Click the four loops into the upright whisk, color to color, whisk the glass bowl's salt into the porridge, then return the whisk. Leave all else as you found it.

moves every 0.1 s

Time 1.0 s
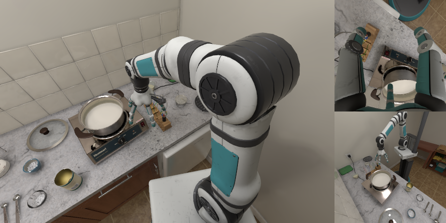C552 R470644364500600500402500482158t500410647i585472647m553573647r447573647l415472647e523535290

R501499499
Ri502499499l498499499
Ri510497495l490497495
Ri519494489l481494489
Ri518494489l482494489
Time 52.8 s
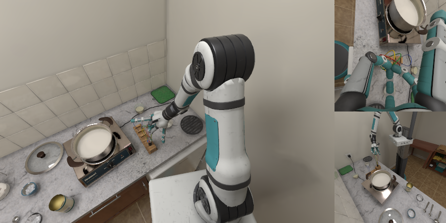C552 R471683363435576498516517597002t500492633i610464632m506507633r493507633l393465634e525546317

hold
R502499499
hold
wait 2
Rm499499499r501500499l499500499
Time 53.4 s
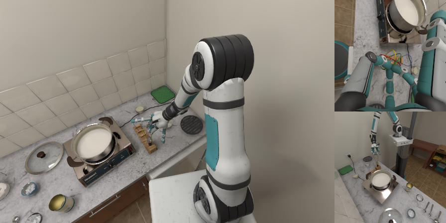C552 R471683363435576498516516597002t500492633i610464632m506507633r493507633l393465634e525546317

Rt500499500m500499500r500499500l499500500
Rm500501500r500501500
Rt500499500m500501500r500501500
Rt500499500m501502500r499501500l500499500
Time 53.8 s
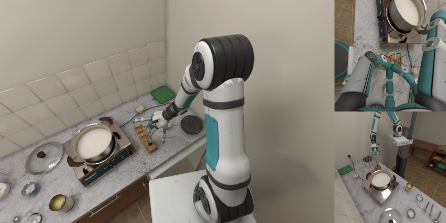C552 R471683363435576498516516597004t500490633i610464632m507507634r493508633l393466634e525546317

Rt500498500r499501500l499500500
Rt500496500i501500499m502504500r498504500l498499499
Ri502499498m501503499r499503499l497499497
Rm501503499
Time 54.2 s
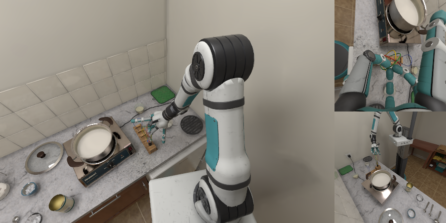C552 R471683363435576498516516597009t500488633i610464632m508509634r491510633l392465634e525546317

Rr500501500
R503496499500500499500l498499498
R506491499500501497500i502500498l498499498
R505490499500501492500
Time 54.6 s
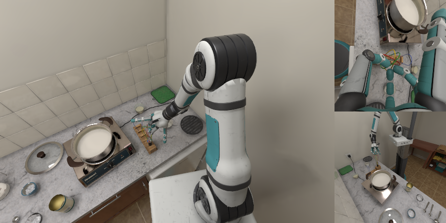C552 R472682363436577498516516597012t500486633i611464631m509511633r491511633l389464631e525545315

R500493499500501486500
R495495500500501483500t500504500i502499498m497497500r503497500l499500499
R494496500500501482500t500505500m497496500r503496500
R494496500500501482500t500505500m497496500r503496500
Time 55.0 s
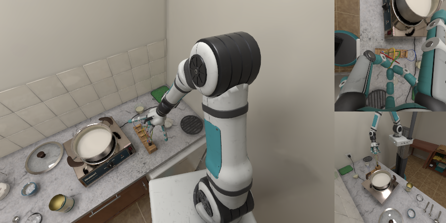C552 R471680364453588499521512597009t500488633i610464631m508511633r492510633l388463629e521542308

R494496500500502482500t500506500m496496500r504496500
R495496500500502482500t500505499m496495500r504495500
R495496500500502482500m495495501r505495501
R495496500500502482500t500503498i501500499m496497497r504497497l501500501
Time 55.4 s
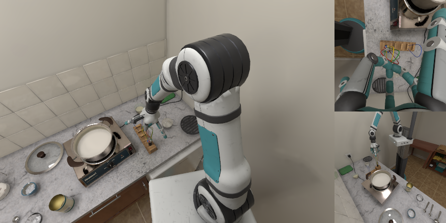C552 R469679364482598500526505596000t500494633i612464630m506506636r494506635l387463629e516542306

R495497500500501483500i498501501m496497496l504501504
R497498500501501487500t500504497i497501503r504498495l505502504
R500500500i497501502l506502505
R502502499i499500501l505502504
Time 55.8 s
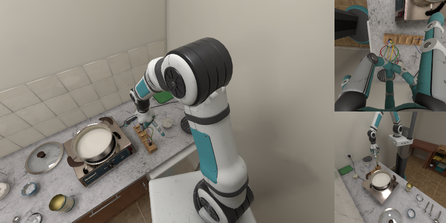C552 R467678364500600500528500596000t500494633i607465634m506506635r494505634l392465633e511544306

R503503499l505502504
R502504499
R501506499i501500499r504497497l503501503
R501507499
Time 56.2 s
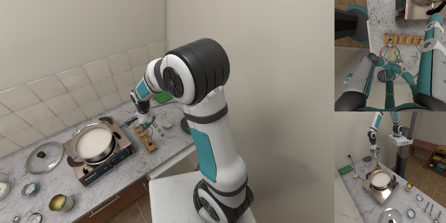C552 R467680364500600500528500596000t500495633i607465635m506506635r494506634l397467637e510545307

R501509498t500504498m495496496r505496497l501500501
R502512498t500504497i499500501m495496495r505496496l498499498
R502515498t500505497i497501502m495495495r506495496
R502516498i496501503
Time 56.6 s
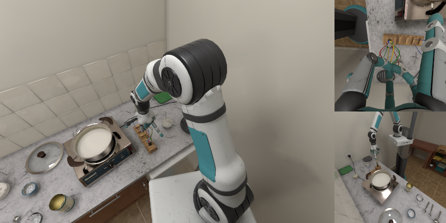C552 R467682366499600501528499596000t500495630i606466635m506506633r494506632l398467639e508545309

R503515498t500506498m494494496l497499498
Ri496501503m494494495r507494496l498499498
Rt500507498i496501503l499500499
hold
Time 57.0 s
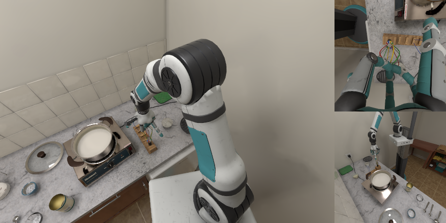C552 R466682366499600501528499596000t500495630i601467639m506506633r494506632l400467640e508545309

R503508498t500508497i497501502m493493494r507493495l499500500
R503497498
R496493506499496499500t500506496i500501500m494493494r507493495l497499498
R485494520500490498500t500499498i506498495m498498496r503499497l494498495
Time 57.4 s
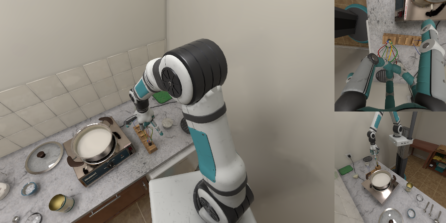C552 R465680367501600500524500597000t500496632i599468641m506506634r494506633l398467639e509545308

R477501532500485498500t500492500i510497493m502504498r499505499l490497492
R473508537500483498500t500489501i511496492m503507499r497507500l492497493
R472512538501482498500i510497492m502506500r497506500l492497493
R472513538501481498500l496499497
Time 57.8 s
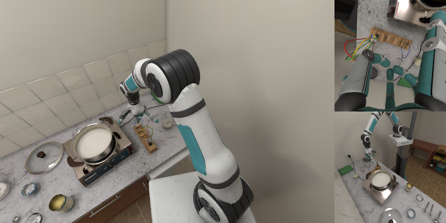C552 R453684383504600501498499600013t500485633i611464631m509512632r491511632l390464632e501556318

R474513535501481497500t500499500i503499497l496499496
R478513529501482498500
R484515521501483498500l498499498
R491518513501482498500
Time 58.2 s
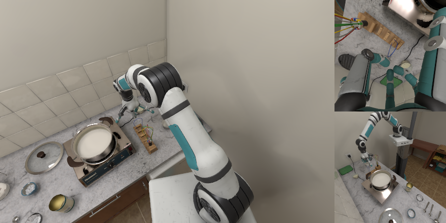C552 R444691395508600503471500596014t500485633i613464629m509512633r491512632l387463629e493569326

R497520505501481498500
R500520501502482498500
R501521499501485498500
R502523499501489499500
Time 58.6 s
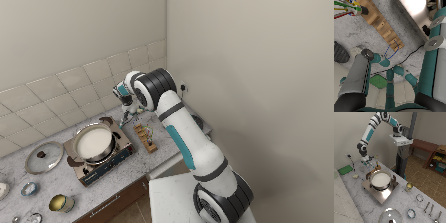C552 R444700396511599506448500585014t500485633i613463629m509512633r491512632l387463629e489576329

R502518500501494500500
hold
R502500499500499500500
hold
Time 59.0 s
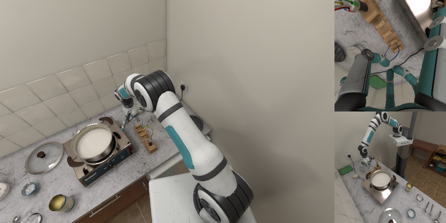C552 R444704396510599507444500583014t500485633i613463629m509512633r491512632l387463629e488578330

hold
hold
R502504500
R502509501
R502510501
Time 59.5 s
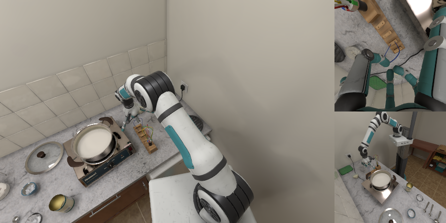C552 R444706397510599507444500583014t500485633i613463629m509512633r491512632l387463629e488580330

R503508500
R503507499
R502506499
R501504499
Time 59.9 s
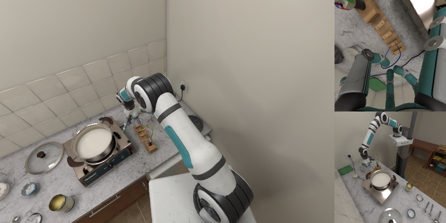C552 R445710397511599507444500583014t500485633i613463629m509512633r491512632l387463629e487582331

hold
hold
Rt500502500m499498500r501499500
Rt500505500m497496500r503496500
Rt500505500m497496500
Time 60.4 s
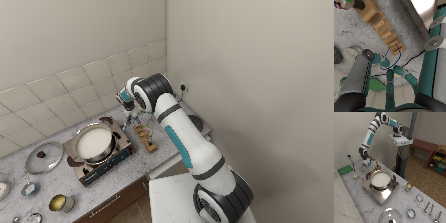C552 R445710397511599507444500583013t500486633i613463629m508512633r491512632l387463629e487582331

Rt500505500m497496500r503496500
Rt500505500m497496500r503496500
Rt500505500m496495500r504496500
Rt500500499m496496500r503497500
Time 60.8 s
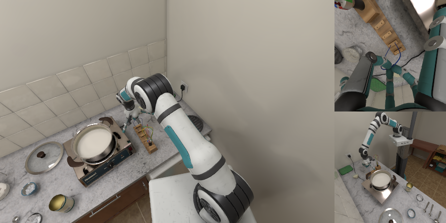C552 R444710397510599507444500583002t500492634i613463629m506507635r493507634l387463629e487582331

Rt500501498i499500501m498499497r502499498l501501501
Ri498500502l502501502
Ri498501502l503501503
Ri498501502l504501503
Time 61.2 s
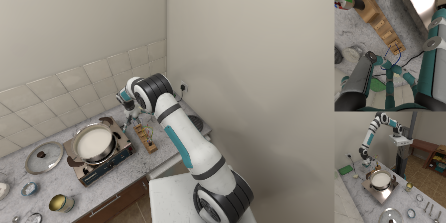C552 R445711397511599507444500583003t500491633i611464631m507507633r493507633l389464631e487582331

R502497500l502501502
R502492499
R502485499l501500501
R502476498l501500501
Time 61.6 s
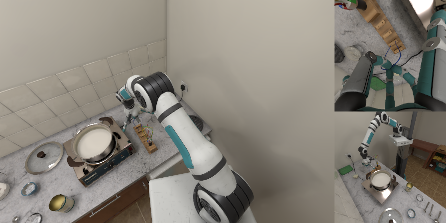C552 R445708397510599507444500583003t500491633i610464632m507507633r493507633l390465632e488580331

R503468496500499500500l500499500
R504458494500497499500
R505450493500496499500l499500499
R505446493500495500500
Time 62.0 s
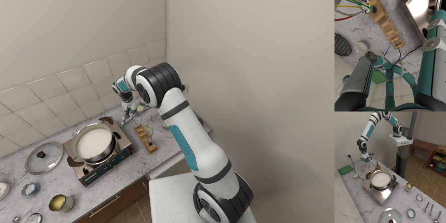C552 R446687395511599508441500580003t500491633i610464632m507507633r493507633l391464633e492569325

R506446492500495500500
R506446492499496500500
R505446493499496500500
R505446493500496500500
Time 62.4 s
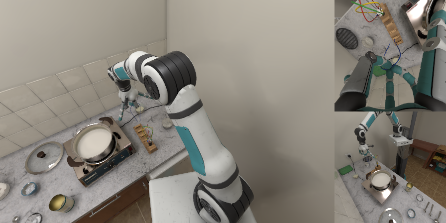C552 R448664392510599509435500576003t500491633i610464632m507507633r493507633l393465634e499556317

R506447491500495500500
R510450485500494499500
R514455479499494499500
R519466472499493500500
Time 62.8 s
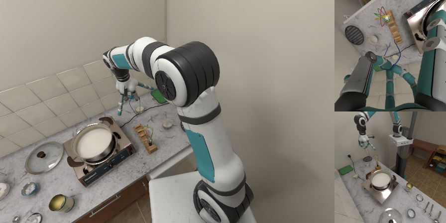C552 R452644385509599509428500570003t500491633i610464632m507507633r493507633l393465634e506546307

R523476466500492500500
R525485463500491500500
R524491463500492500500
R520495469499493499500
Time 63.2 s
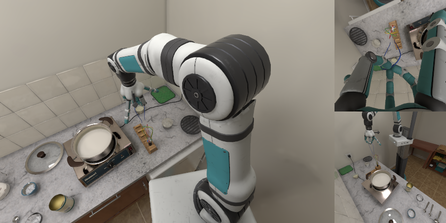C552 R461638372508599511421499561003t500491633i610464632m507507633r493507633l393465634e517537293

R516496477499495499500
R509497487
R504498495500499500500
hold
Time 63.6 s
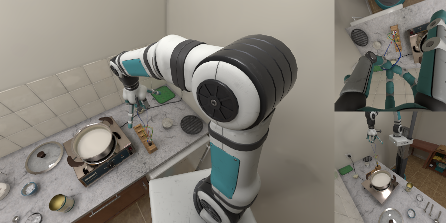C552 R465637365508599511418500557003t500491633i610464632m507507633r493507633l393465634e521534288

hold
hold
hold
R501502499
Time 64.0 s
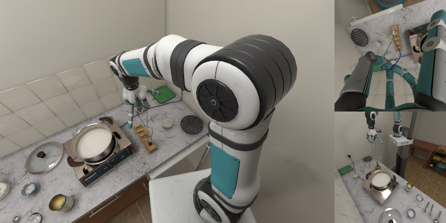C552 R465638365508599511418500557003t500491633i610464632m507507633r493507633l393465634e521534288

R501505499500499500500
R501506499
R501506499501499500500
R502507499
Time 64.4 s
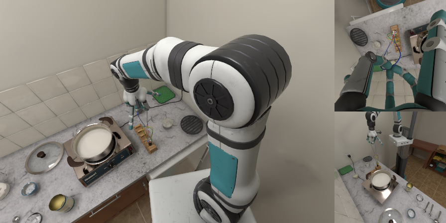C552 R464640365508599511417500556003t500491633i610464632m507507633r493507633l393465634e520535289

R502509499
R502511499
R501512499
R501517499
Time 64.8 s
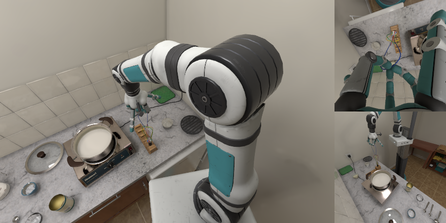C552 R464645365508599512417500556003t500491633i610464632m507507633r493507633l393465634e519536290

R502524499
R502530499
R502533499
R501534499
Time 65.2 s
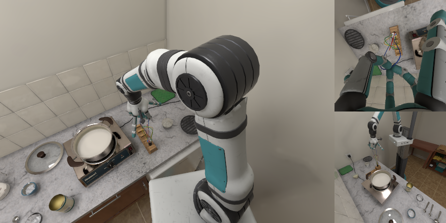C552 R464660366508599512417500556003t500491633i610464632m507507633r493507633l393465634e515538295

R501534499
R502531498
R502527498
R502522499
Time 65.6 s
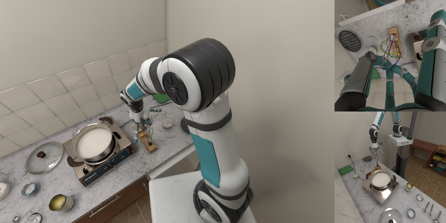C552 R465674365508599512417500556003t500491633i610464632m507508633r493507633l393465634e510542301

R502517499
R502509499
hold
hold
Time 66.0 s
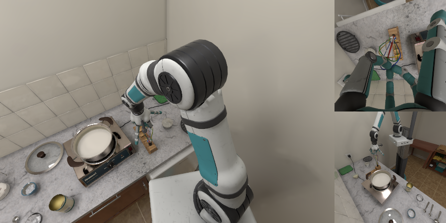C552 R465677365508599512417500556003t500491633i610464632m507508633r493507633l393465634e508543303

R501498499
hold
hold
hold
